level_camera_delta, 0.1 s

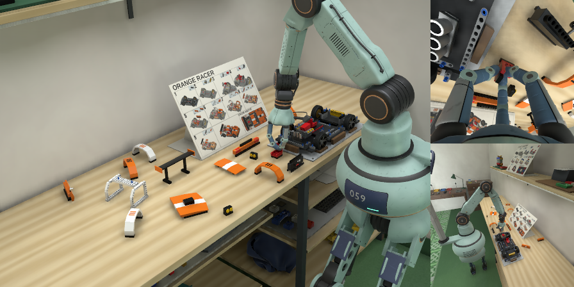R 193 889 1705, -10 99 -12, -64 -16 -76, 2, tips 0 -13 146, 6 4 145, -5 4 146. Base. Camera 928, -2 45 89, 100 5 0

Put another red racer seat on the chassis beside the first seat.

R500486500500500500514t500521487i476485481m523485481 B500500500
